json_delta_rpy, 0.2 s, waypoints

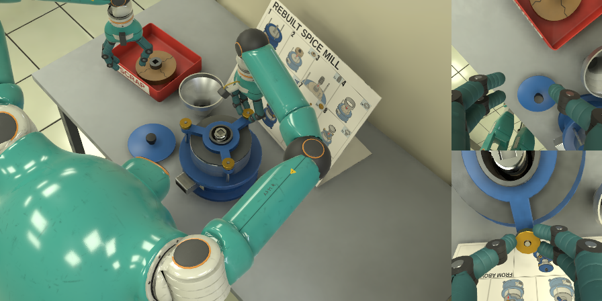R 514 -6 169, -1 0 -100, 33 94 0, 19, tips 0 -19 145, 12 15 146, -12 18 146. L 440 318 203, 0 1 -100, 66 -76 0, 49, tips 0 34 145, 12 -32 147, -12 -32 146. Base. Camera -293 -529 1382, 46 34 -82, 60 -80 1

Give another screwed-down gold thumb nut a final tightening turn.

{"right": {"position": {"x": 1.6, "y": 0.0, "z": 1.1}, "rotation": {"roll": 0.0, "pitch": 0.0, "yaw": -8.9}, "grip": 0.03, "thumb": {"thumb_x": 0.0, "thumb_y": 30.6, "thumb_z": -16.2}, "index": {"index_x": 0.0, "index_y": -22.0, "index_z": -10.7}, "middle": {"middle_x": 0.0, "middle_y": -24.5, "middle_z": -10.5}}, "left": {"position": {"x": 0.1, "y": 0.2, "z": -0.2}, "thumb": {"thumb_x": 0.0, "thumb_y": 0.2, "thumb_z": -0.1}, "index": {"index_x": 0.0, "index_y": 0.0, "index_z": -0.6}, "middle": {"middle_x": 0.0, "middle_y": -0.4, "middle_z": 0.1}}, "base": {"forward": -0.1, "left": 0.1, "turn_left": 0.0}}
